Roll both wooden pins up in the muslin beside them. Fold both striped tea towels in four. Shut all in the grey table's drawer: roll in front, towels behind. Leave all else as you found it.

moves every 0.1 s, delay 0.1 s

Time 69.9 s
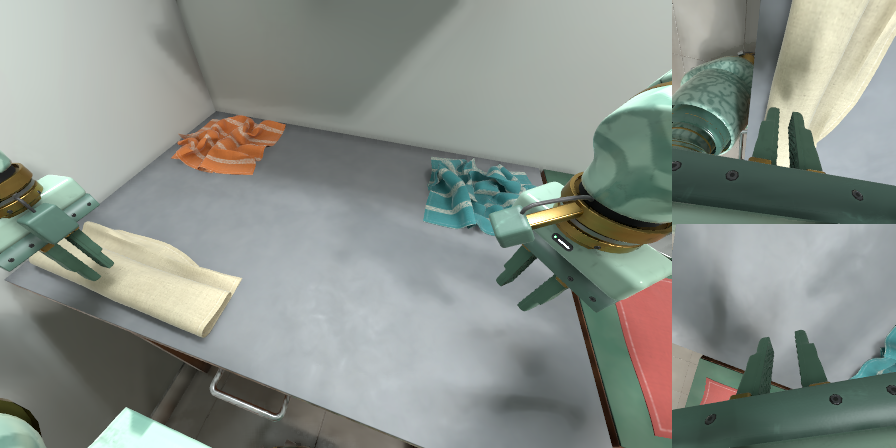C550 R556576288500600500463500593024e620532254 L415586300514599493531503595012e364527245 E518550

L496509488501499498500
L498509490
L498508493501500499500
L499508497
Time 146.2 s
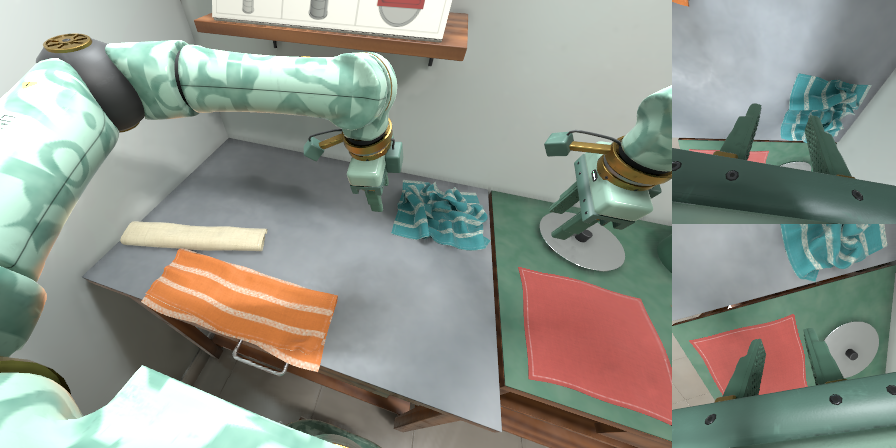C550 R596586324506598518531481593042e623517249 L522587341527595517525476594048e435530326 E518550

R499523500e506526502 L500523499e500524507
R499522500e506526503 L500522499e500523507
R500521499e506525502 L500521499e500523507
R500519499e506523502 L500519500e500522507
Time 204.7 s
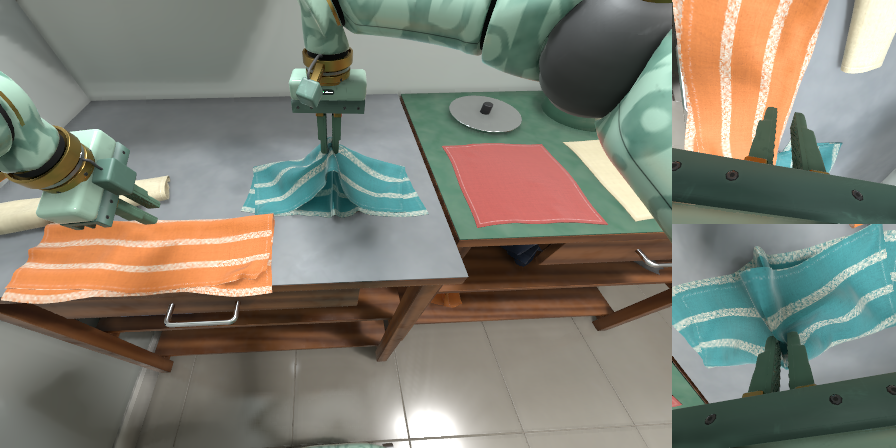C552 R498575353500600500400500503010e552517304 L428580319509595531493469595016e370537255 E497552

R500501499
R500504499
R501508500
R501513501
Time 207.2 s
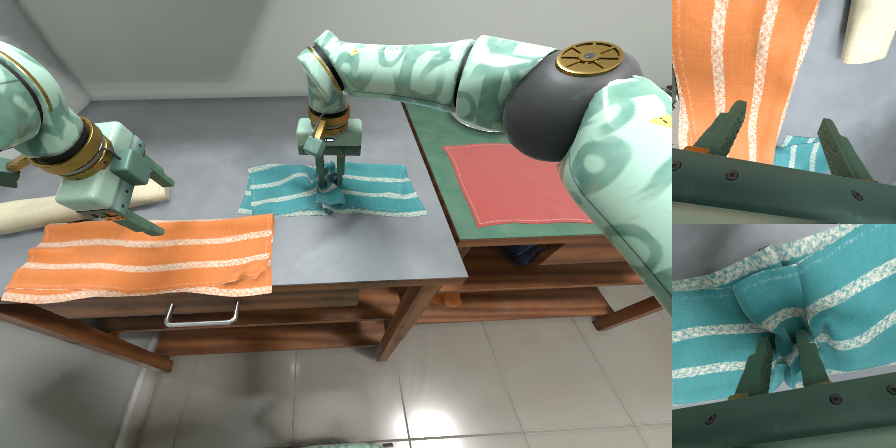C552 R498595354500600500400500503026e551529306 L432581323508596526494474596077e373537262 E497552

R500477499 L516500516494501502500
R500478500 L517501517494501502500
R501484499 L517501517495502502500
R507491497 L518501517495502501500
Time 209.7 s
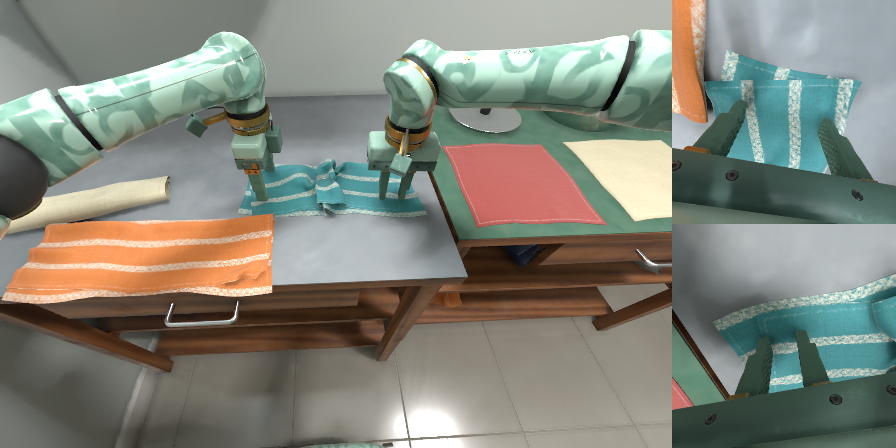C552 R528595343500600500400500503026e587525302 L465596351500600500500500600077e417541297 E497552

R499507499 L500506499
R499506499 L500506499
R499505500 L500505500
hold
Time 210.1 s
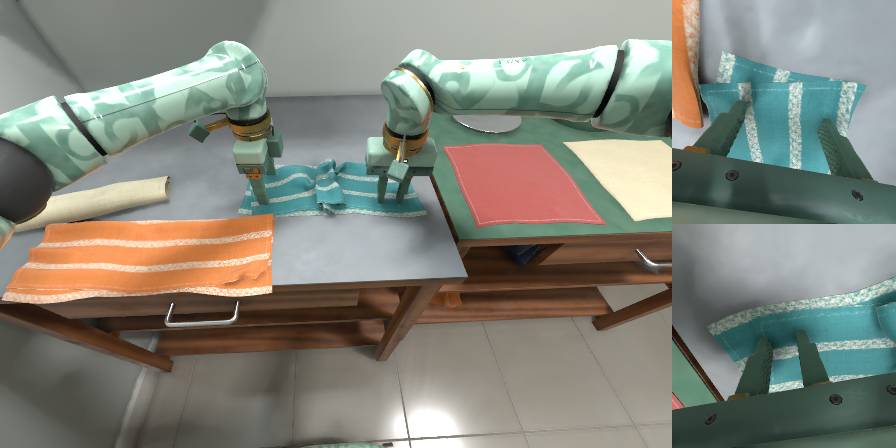C552 R528598343500600500400500503026e586527303 L466599351500600500500500600077e418542297 E497552

hold
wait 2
L499500500
L497500500
L494500500
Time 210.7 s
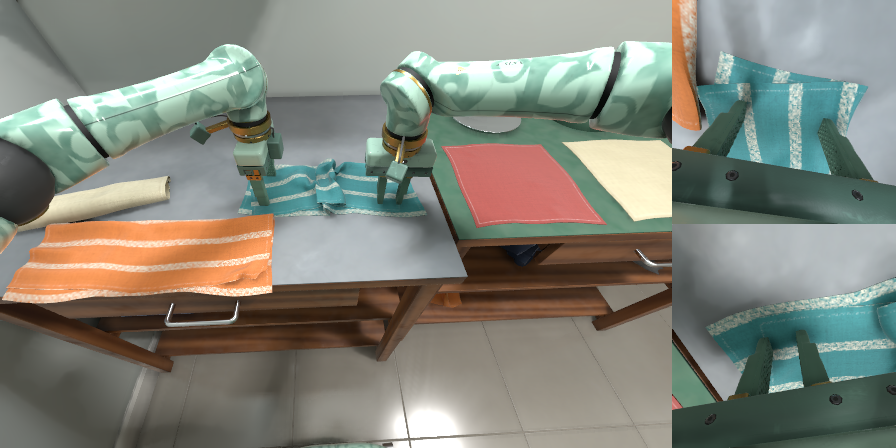C552 R527598343500600500400500504026e586527303 L465599352500600500501500600077e418543297 E497552

L491500499
L488500500
L486500500
L485500500
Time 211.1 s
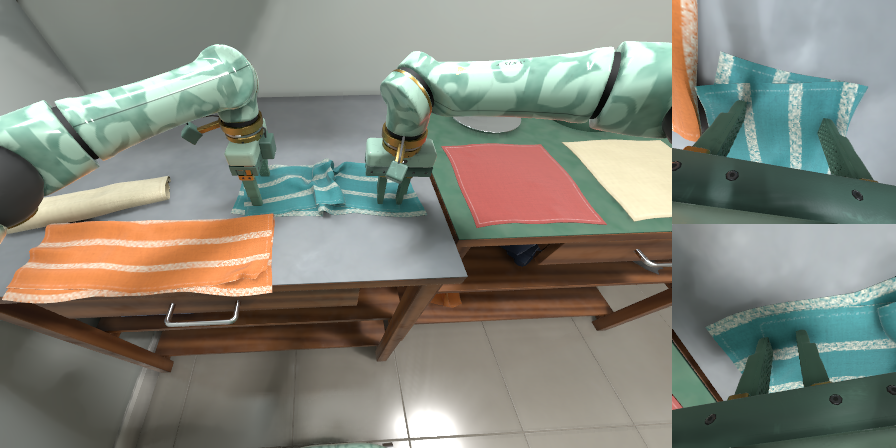C552 R527598343500600500400500504026e586527303 L461599352500600500500500600077e415543296 E497552

L484500500
L483500500
L483500500
L483500500
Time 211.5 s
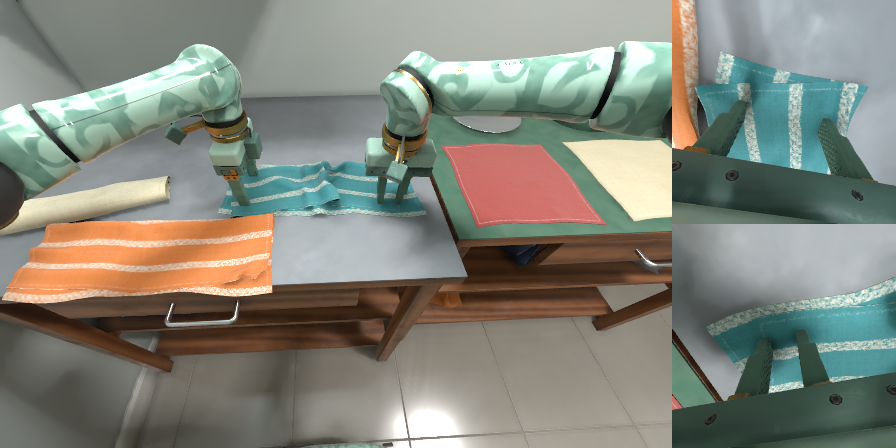C552 R527598343500600500400500504026e586527303 L455599352500600500500500600077e411543295 E497552

L483500501
L484500501
L486500500
L488500500
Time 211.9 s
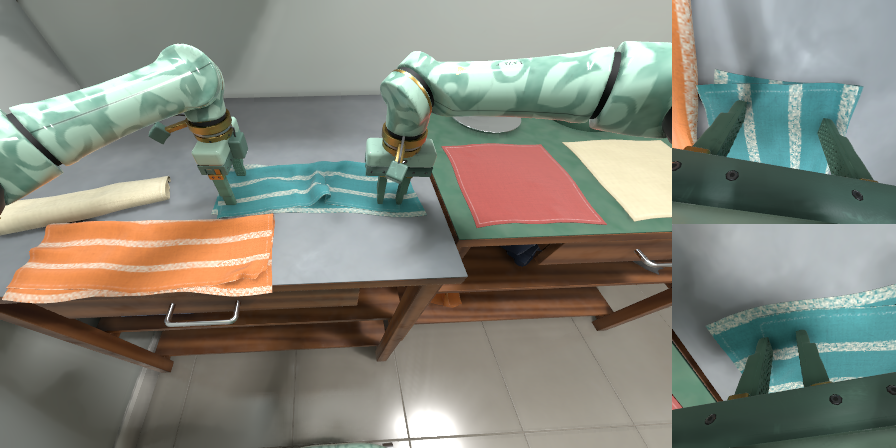C552 R527598343500600500400500504026e586527303 L448599352500600500500500600077e407543293 E497552

L490500500
R500502499500500500497 L492500500500500500500
R500502499500500500509 L495500500
L497500500
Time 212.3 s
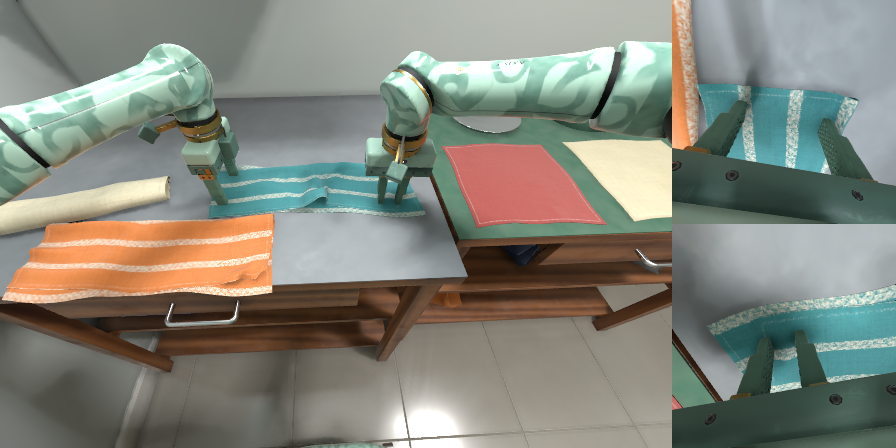C552 R527598343500600500400500504024e586527303 L444599352500600500501500600077e404543292 E497552

hold
hold
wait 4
R501501499 L500501500
R502501499
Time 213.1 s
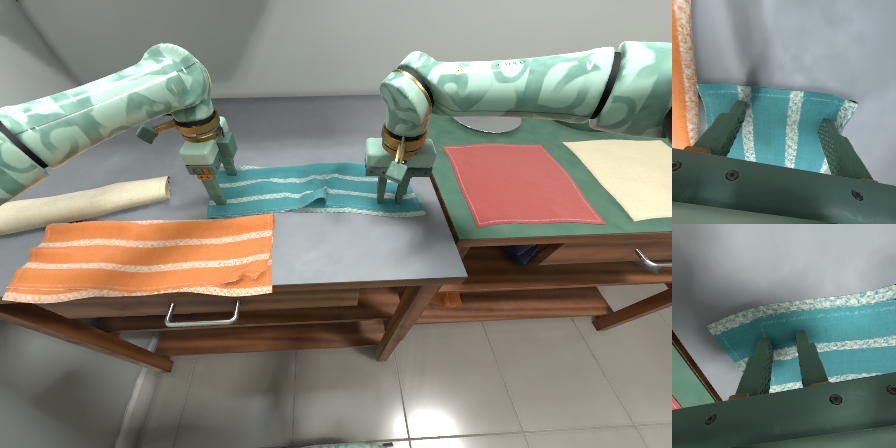C552 R527598343500600500400500504025e586527303 L444599352500600500501500600077e404543291 E497552

R503501499
R505501499
R508501499
R510501499
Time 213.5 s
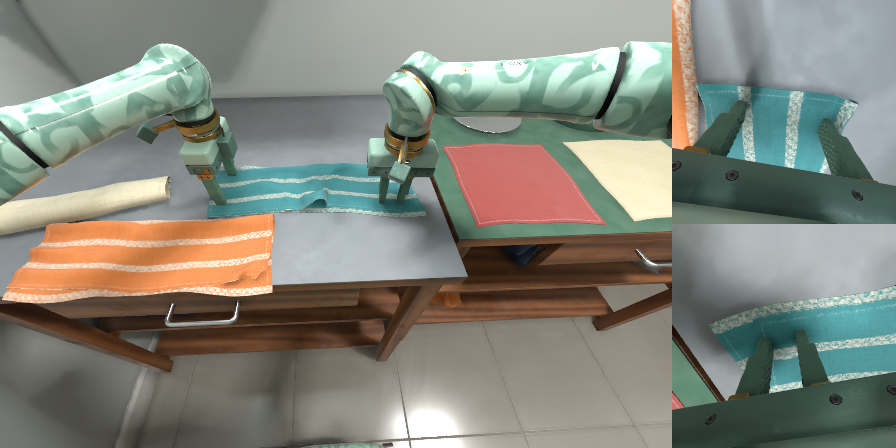C552 R529598343500600500400500504025e587527303 L444599352500600500501500600077e404544292 E497552

R510501499
R511501498
R512501498
R512501498
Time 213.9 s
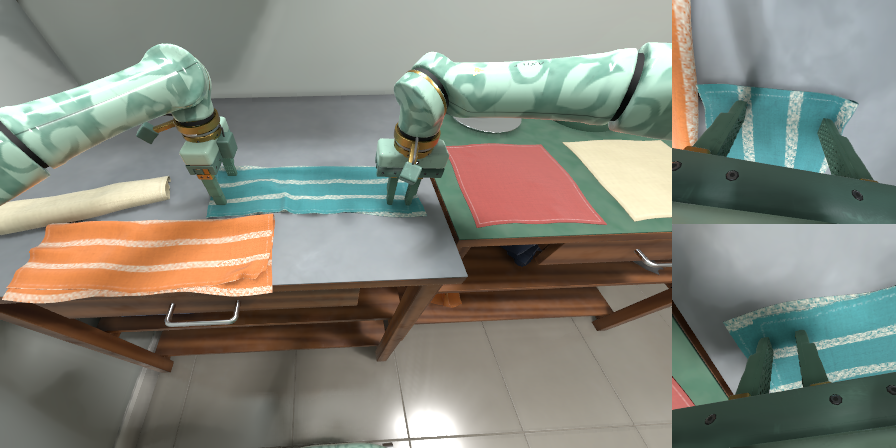C552 R533598342500600500400500503025e590527301 L444599352500600500501500600077e404544292 E497552

R511501499
R510501499
R509501499
R507501499 L500501499
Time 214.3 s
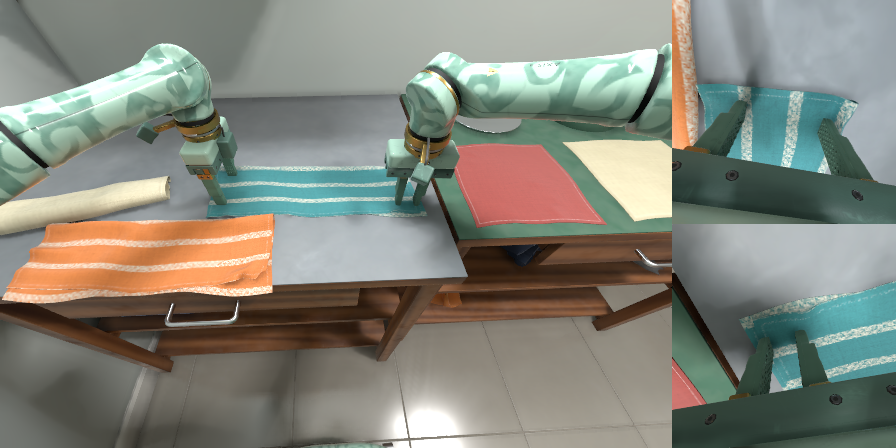C552 R537598342500600500400500504025e593526300 L444599352500600500501500600077e404544292 E497552

R505501499
hold
hold
hold
R501495499 L500493499
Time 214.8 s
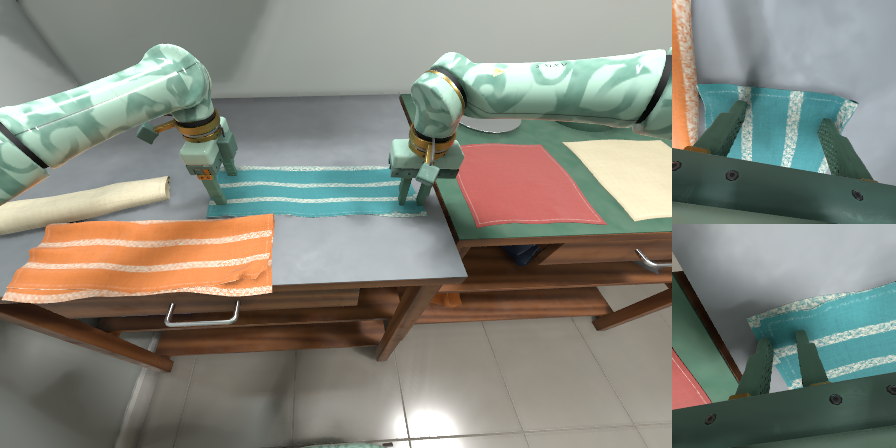C552 R538598342500600500400500503025e595526299 L444599352500600500501500600077e404544291 E497552

R501488499 L500485499
R500483500 L500477499
R499482499 L500475498
R499488499 L500483498
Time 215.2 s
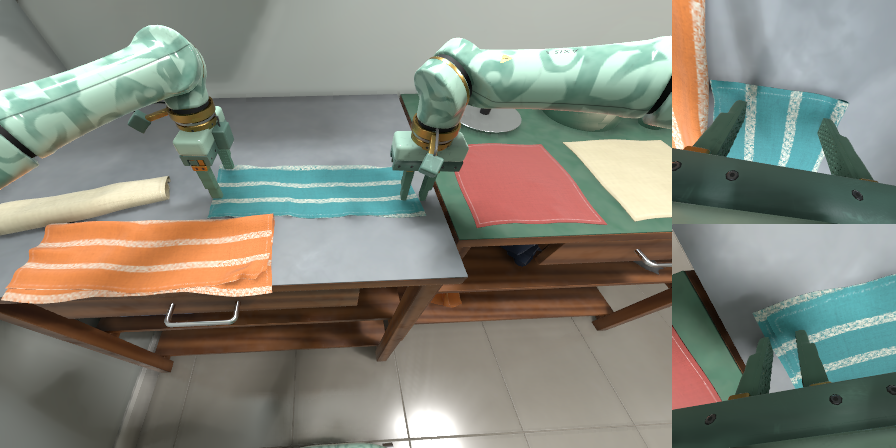C552 R538593342500600500400500504025e595524299 L444593352500600500500500600077e404541291 E497552

hold
hold
hold
R495497501500500500540 L498493496501500500460
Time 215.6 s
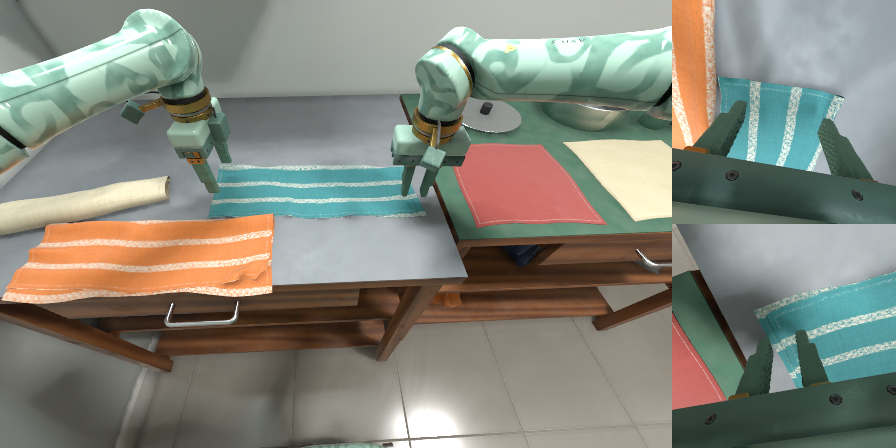C552 R538591342500600500400500504025e595522298 L444590351500600500500500600077e403538291 E497552

R488495502500500500540 L495487491502500499500
R479495503500500500540 L491485486503499499500
R472496504500500500534 L488486481504499498500
R467496506 L486488478505499498500
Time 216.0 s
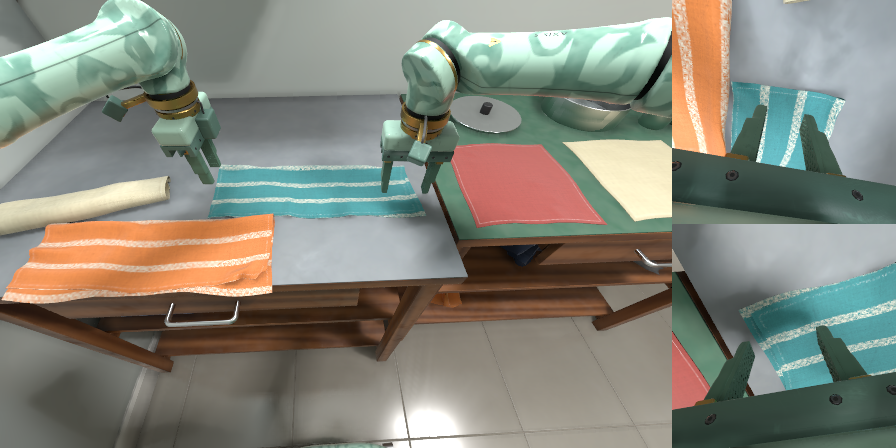C552 R532590343500600500400500504081e591522300 L441585347501600503500497600037e399536289 E497552

R464497506 L484489477506498498500
R464498506501500500500 L484492477506498498500
R467499505 L486495477506498498500
R469499505 L487498476506499498500
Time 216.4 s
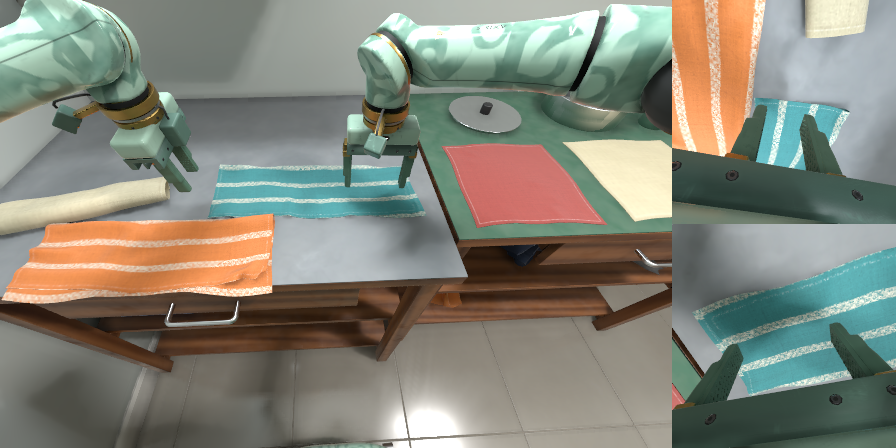C552 R517589346500600500400500504092e578522304 L435581338504599513497487599037e387535279 E497552

R470500505 L488499476506499498500
R469501505500499500500 L488500475506498498500
R468503504 L489500474507498498500
R469504504501498500500 L489499475507499498500
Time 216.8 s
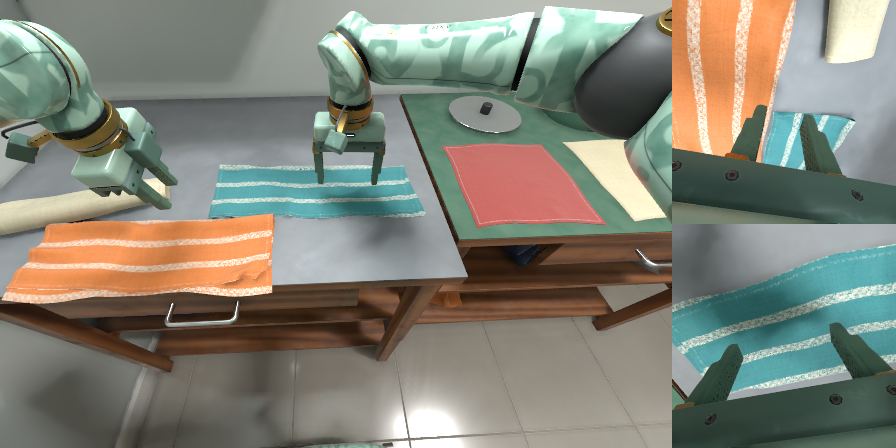C552 R504589348500600499400500503092e565524306 L430581328506597522494478597037e377537267 E497552

R471504504 L491499477506499498500
R474504504 L493500483504499498500
R477505503500499500500 L496500489503500499500
R484506502 L498500494
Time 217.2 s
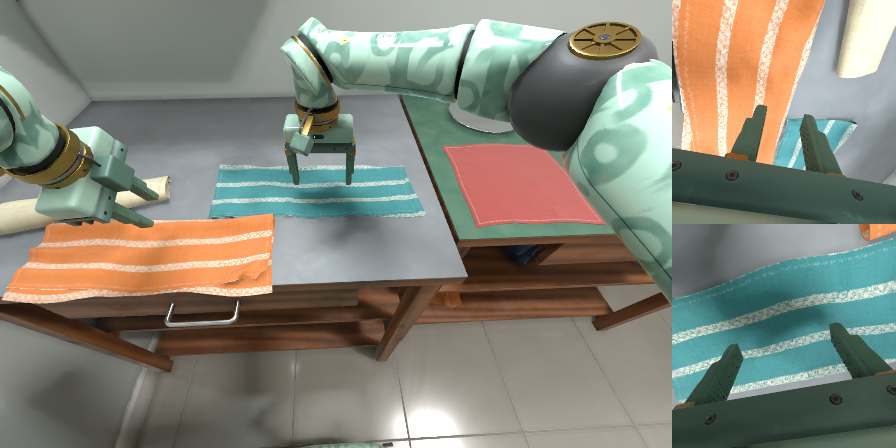C552 R493591350501600500400501501092e551526306 L426581320508595531492470595037e370538255 E497552

R489506501501499501500
R495507500 L500499499
R498508500
R500509500
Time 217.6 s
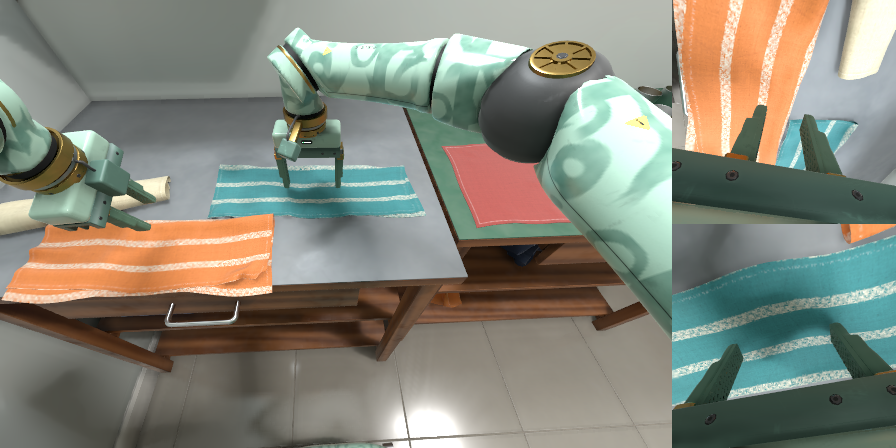C552 R488594350500600500400500500092e545529305 L426581319508595531493469595037e369538253 E497552

R501510500
R501508500
R501506499
hold
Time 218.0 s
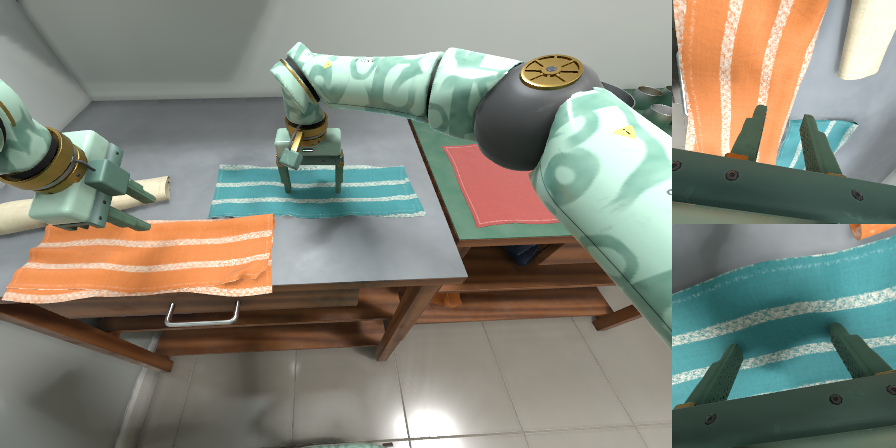C552 R489598350500600500400500500092e545531305 L426581319508595531493469595037e369538253 E497552

R500502499
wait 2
R500502499500500499497
hold
R500502500500500500497
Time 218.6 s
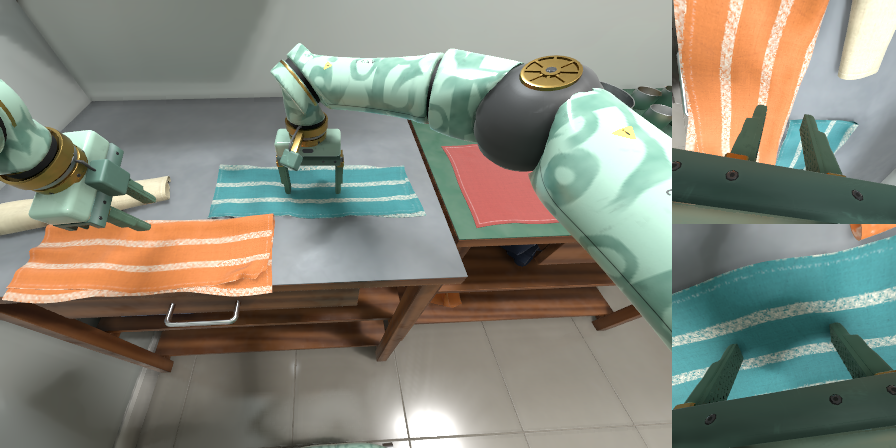C552 R488598350500600500400500500090e545532305 L426581319508595531493469595037e369538253 E497552

hold
R501502499500500499497
hold
R501502499499500500497
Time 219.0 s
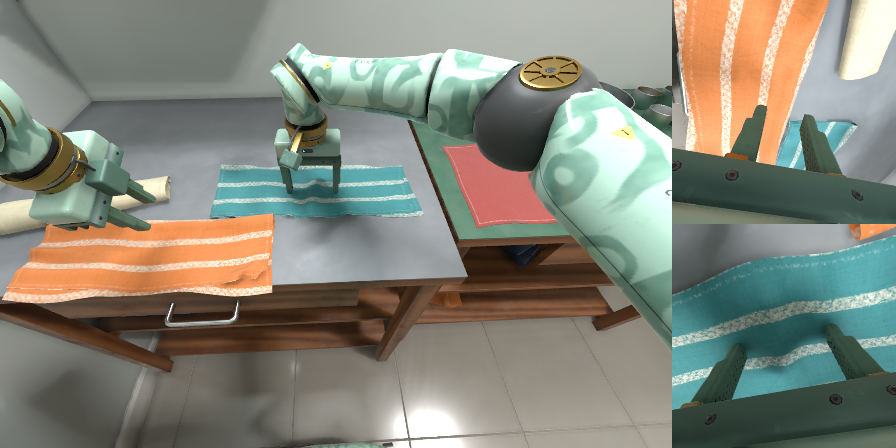C552 R488598350500600501400500500084e545532305 L426581319508595531493469595037e369538253 E497552

hold
R501502500500500499497
hold
R501502500500500500497
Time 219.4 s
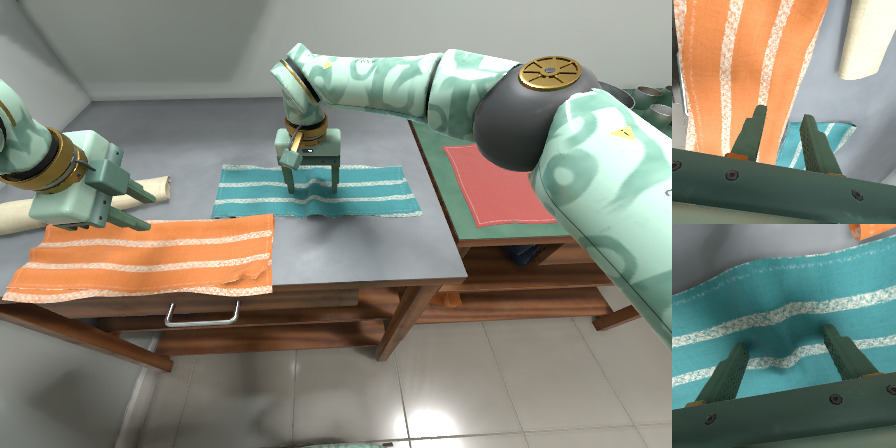C552 R488598350500600500400500500078e545532305 L426581319508595531493469595037e369538253 E497552

hold
R501502499500500499497
hold
R500502499500500500497
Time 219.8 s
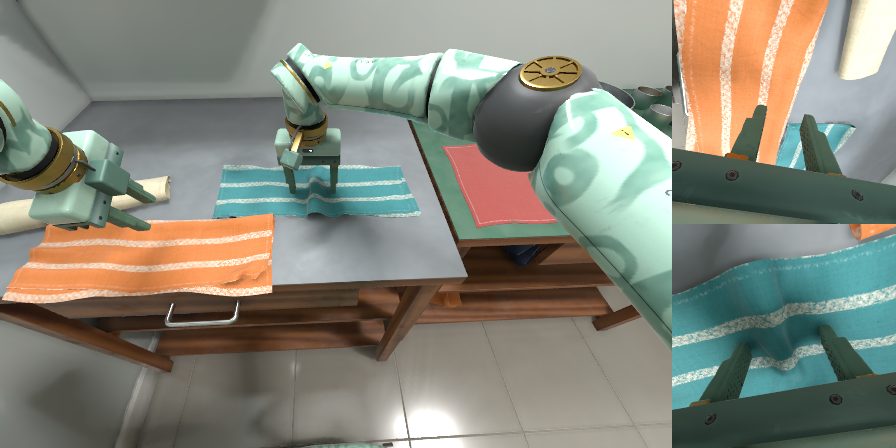C552 R488598350500600500400500500073e545532305 L426581319508595531493469595037e369538253 E497552

R501502499
R501502499500500500497
hold
R500502500499500499497
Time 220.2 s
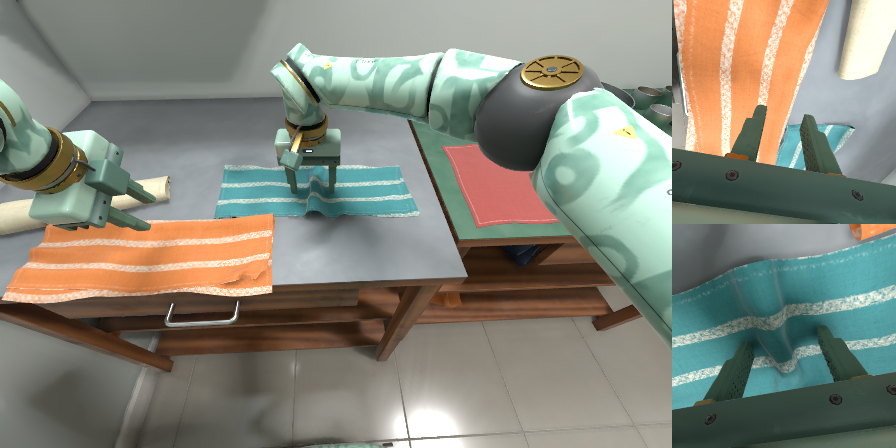C552 R489598350500600501400500500067e545532306 L426581319508595531493469595037e369538253 E497552

hold
R501502499500500500497
R501502499
R501502499500500500497
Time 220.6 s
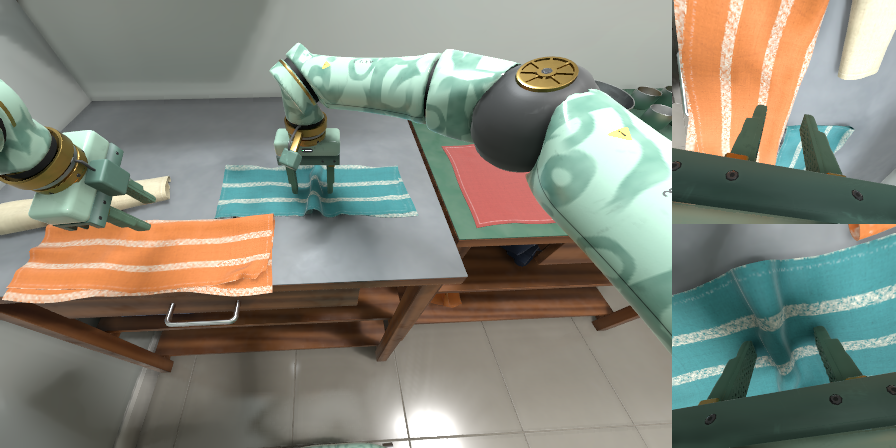C552 R488598350500600500400500500062e545532305 L426581319508595531493469595037e369538253 E497552

hold
R501502499500500499497
hold
R500502500500500500497
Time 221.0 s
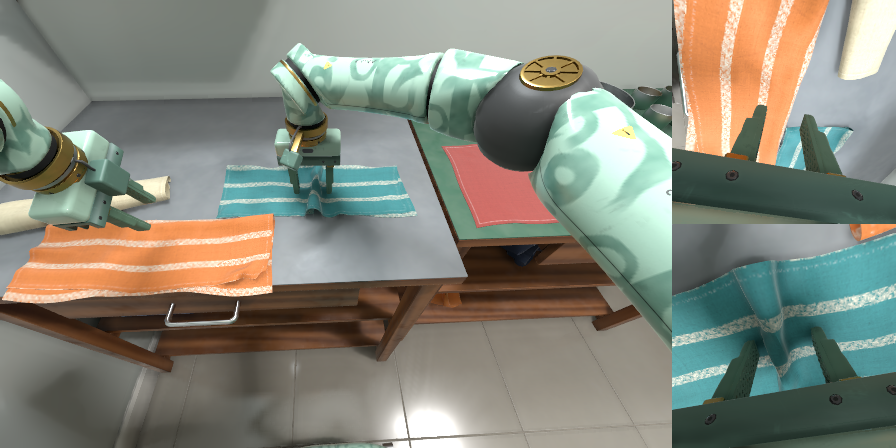C552 R489598350500600500400500500056e545532305 L426581319508595531493469595037e369538253 E497552

hold
R501502499500500500497
hold
R501502499499500499497
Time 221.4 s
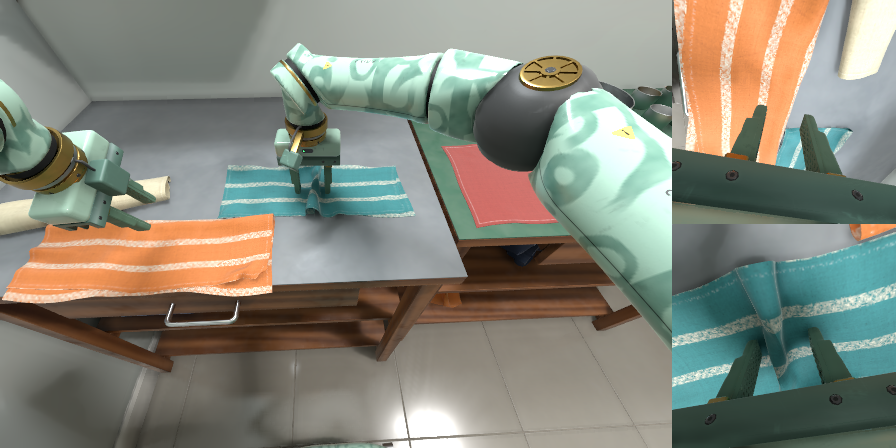C552 R488598350500600501400500500050e545532305 L426581319508595531493469595037e369538253 E497552

hold
R500502500500501500497
hold
R501502499500500500497
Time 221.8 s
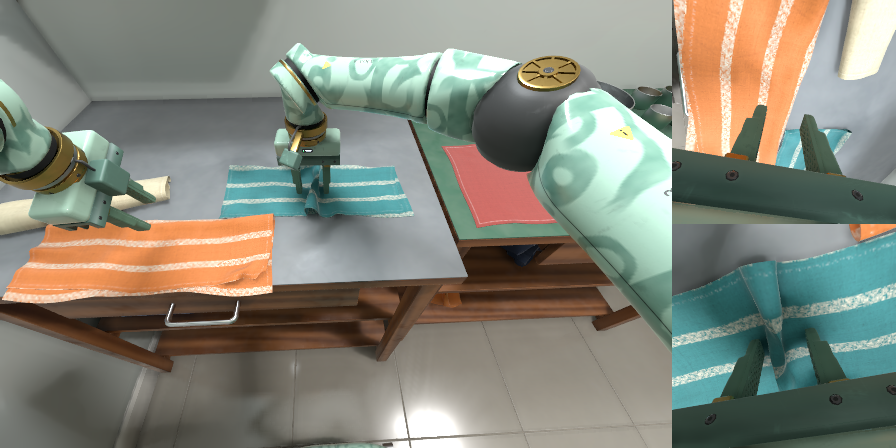C552 R488598350500600500400500500045e545532305 L426581319508595531493469595037e369538253 E497552

hold
R501502499500500499497
hold
R500502500500500500497
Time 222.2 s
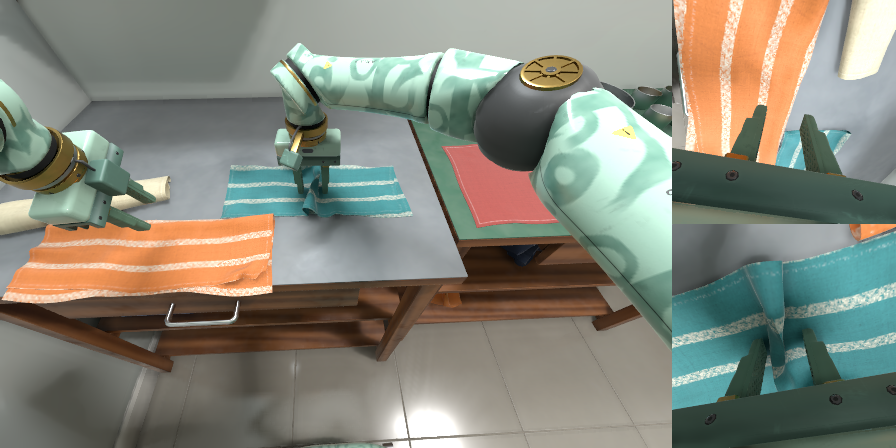C552 R489598350500600500400500500039e545532305 L426581319508595531493469595037e369538253 E497552

hold
R501502499500500500497
hold
R501502500499500499497
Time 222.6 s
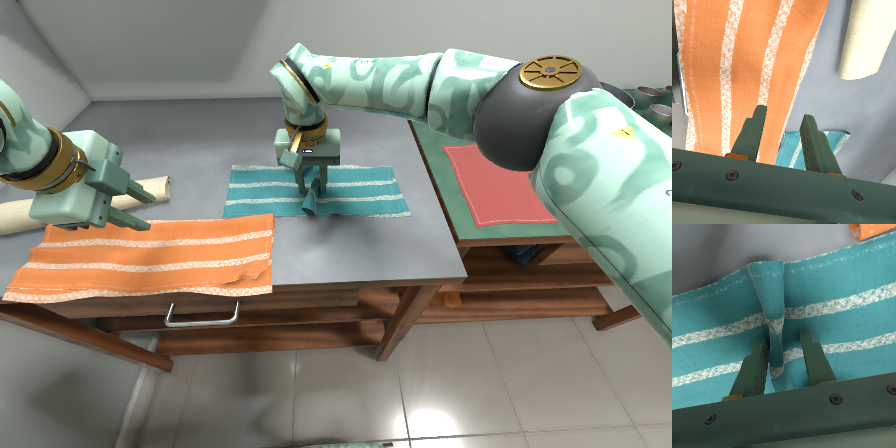C552 R488598350500600501400500500034e545532305 L426581319508595531493469595037e369538253 E497552

hold
R500502499500500500497
hold
R501502499500500500497
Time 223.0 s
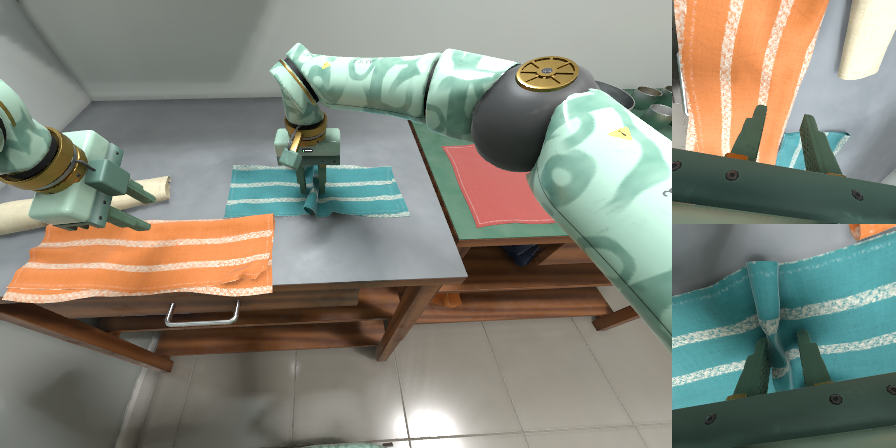C552 R488598350500600500400500500028e545532305 L426581319508595531493469595037e369538253 E497552

hold
R501502499500500500497
hold
R501502500500500499497
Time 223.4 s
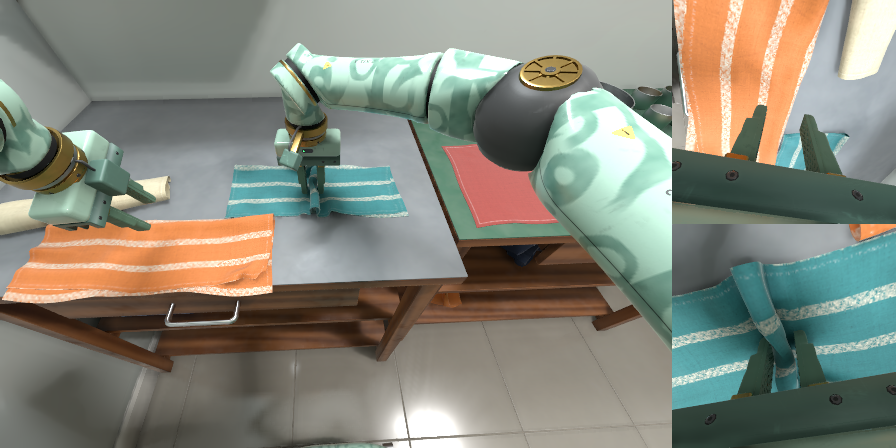C552 R489598350500600500400500500023e545532305 L426581319508595531493469595037e369538253 E497552

hold
R500502499500500500497
hold
R501502500499500500497
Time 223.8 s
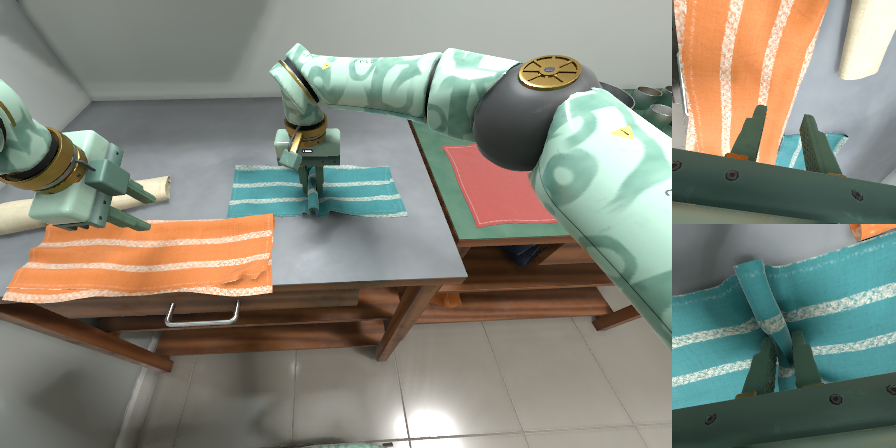C552 R489598350500600501400500500018e545531305 L426581319508595531493469595037e369538253 E497552

hold
R500502499500500500497
hold
R500502499500500500497
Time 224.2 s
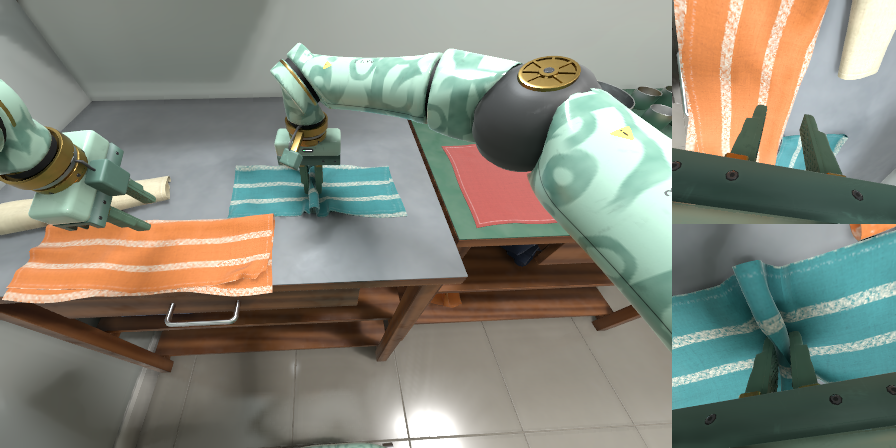C552 R489598350500600500400500500013e545532305 L426581319508595531493469595037e369538253 E497552

hold
hold
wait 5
R500502500500500500494
R500502500500500500494
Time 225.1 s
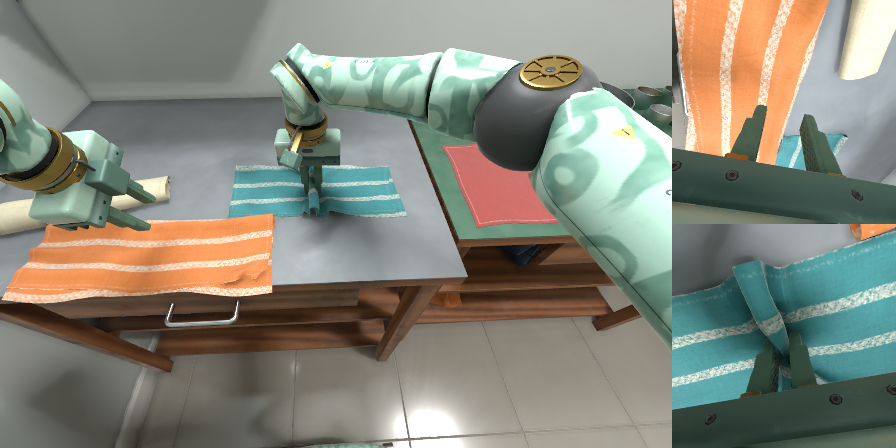C552 R489598350500600500400500500012e545532305 L426581319508595531493469595037e369538253 E497552

R500501499
hold
R501501499
hold
R500500500
